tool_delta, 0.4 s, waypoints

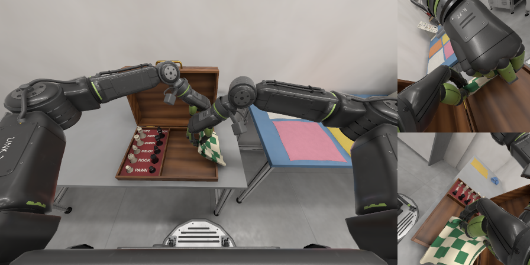R 4 382 286, 0 100 1, -100 0 1, 0, tips 16 44 122, 24 56 124, 7 55 124, -10 43 56, -22 42 51. L 5 384 395, -1 100 0, -100 -1 0, 0, tips 18 -42 123, 23 -56 125, 6 -53 124, -10 -43 56, -22 -42 51. Base. Head 0 49. Camera 531, 0 75 66, 100 0 0

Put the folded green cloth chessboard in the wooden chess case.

R502574569t502518492i498490496m499492496r500500500l501499501 L501573568t500480491i498513495m499508496r500500500l500500500 B500500500
